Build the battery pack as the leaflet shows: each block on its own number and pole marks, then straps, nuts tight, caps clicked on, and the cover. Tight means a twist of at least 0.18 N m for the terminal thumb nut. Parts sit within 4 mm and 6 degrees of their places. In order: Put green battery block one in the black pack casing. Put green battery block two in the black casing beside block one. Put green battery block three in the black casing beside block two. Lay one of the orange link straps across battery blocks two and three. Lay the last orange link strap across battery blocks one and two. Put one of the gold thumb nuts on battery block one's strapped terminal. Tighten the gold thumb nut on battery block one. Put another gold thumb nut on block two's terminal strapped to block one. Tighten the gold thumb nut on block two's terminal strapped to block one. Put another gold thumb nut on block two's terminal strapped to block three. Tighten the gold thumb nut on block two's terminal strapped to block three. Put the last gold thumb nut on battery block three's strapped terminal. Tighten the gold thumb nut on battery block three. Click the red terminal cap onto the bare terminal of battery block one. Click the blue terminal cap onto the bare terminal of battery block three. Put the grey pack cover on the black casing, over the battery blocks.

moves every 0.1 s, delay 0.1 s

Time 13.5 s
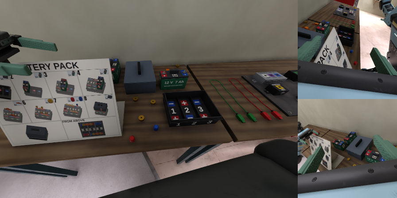C549 R551490314427524563567507574110e643528253 L435528314596523514515498401110e376571252

hold
R500498500 L500498500
R500493499e500493498 L500493499e499492499
R500487499e501486497 L500486499e499485498
R500481499e501480495 L500480499501500500500e499479498
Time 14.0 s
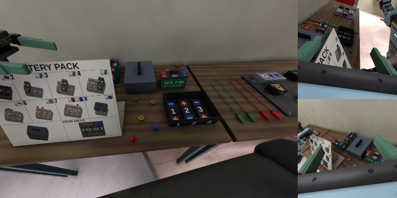C549 R551489314427524563567507574110e643527253 L435528314596523514515498401110e376570252

R501477499501500500500e500475493 L500477500e500477499
R500475499e500473492 L500475500e500475500
R500477499e500475494 L500477499e500477499
R500480500e500477495 L500479499e501478498
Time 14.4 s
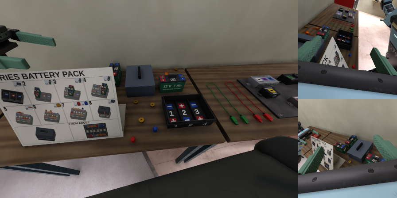C549 R551487316427524564567506574110e642526252 L435526316596523514515498401110e375569255

R500479499e501477494 L500480500e501477498
R500478499e501476494 L500479500e501477498
R500480499e501477494 L500480500501500500500e501478497
R500480499e501476493 L500479500e501477497
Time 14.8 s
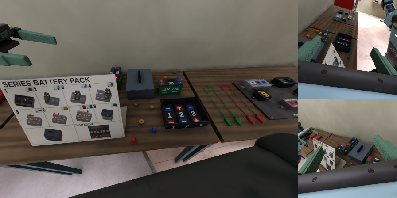C549 R550487318427524564567507574110e642524253 L434526319596523514515499401110e375569257

R500480499501500500500e501477493 L500480500e502477497
R501480500e501476492 L500480499e502476496
R501478500e501473491 L501479499e502475496
R500479499e501472491 L500479500e503475496
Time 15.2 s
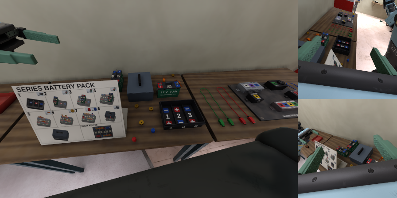C549 R549488322427523564567506574110e641524254 L433527323596523514515499401110e375569259

R500481499e501472490 L500480500e503475495
R500481500e501471489 L500481500e504475494
R500481501e501468487 L500482500e505474493
R499484502e501467486 L500485501e505474492
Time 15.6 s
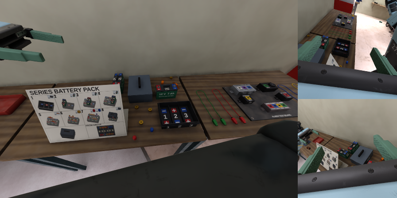C549 R548491328427523564567506574110e640523256 L432529329596523514515499401110e375569264

R499492504499500500500e500471487 L499493503499500500500e505480492
R499499505498500500500e499482493 L499501504498500500500e504491495
R500502505 L500504503
R500501502 L500502501
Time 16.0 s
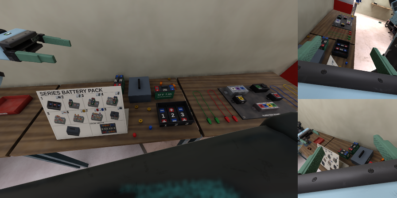C549 R546496337427524563566507574110e639519258 L430535337596523514515498401110e376568268

hold
hold
R500502499500500499493 L499500498500499501500
R498522505499498497500 L495513494499494504500
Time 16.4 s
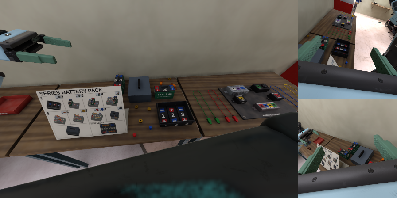C549 R546496337427524563567507574110e639518258 L430535336596524514515498401110e376568267

R495543510497495496487 L490526489499489508500
R492553510497494495500 L487532486499487509500
R492554507497494494488 L486532485498487509500
R492555504497493494500 L486532484497487510500
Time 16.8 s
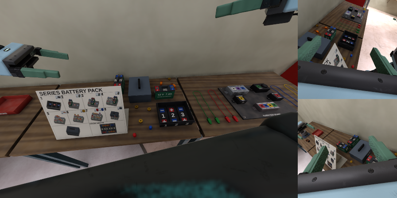C549 R544514340424532557562506579084e640525262 L426546332589534529531498405110e369572256

R492555502498494494489 L486532485497487510500
R492555500498494494500 L487533485496487509500
R493555498497494493489 L487532485495487508500
R495556497497494493500e500530507 L486532484495487509500
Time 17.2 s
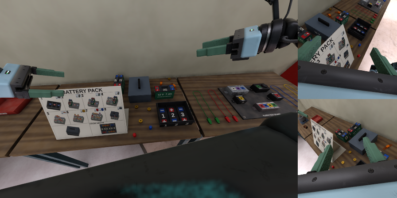C549 R540539341422540548554504584061e640538267 L420561325576548543550499413110e362572238

R495555497498494494500 L486530485496489508500
R496555497498494494500e498525503 L492518491497493505500
R496555496498494493500e496529504
R496555496498495493500e496529503 L500500501
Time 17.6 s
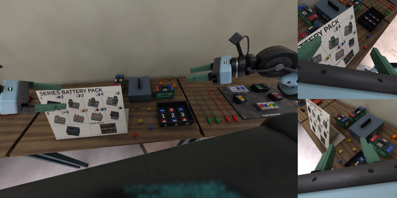C549 R538563339422549539546502589056e640550269 L415571320565557550561500421110e358568225

R497554497498495494500e495526502
R498546496499495495500
R499532497500496496500
R500519498
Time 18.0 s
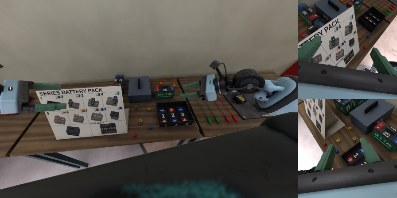C549 R537585337424556532539500592056e637561270 L415571320565558550561500421110e357568225

R500505500499500499500
hold
R500499500
B501500500
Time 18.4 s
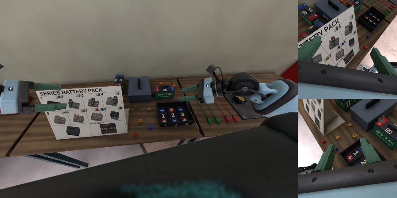C549 R537588337424557531539500592056e637564270 L415571320565558550561500421110e358568225

B507500500
L500500500 B519500500
B533499500
B545499500
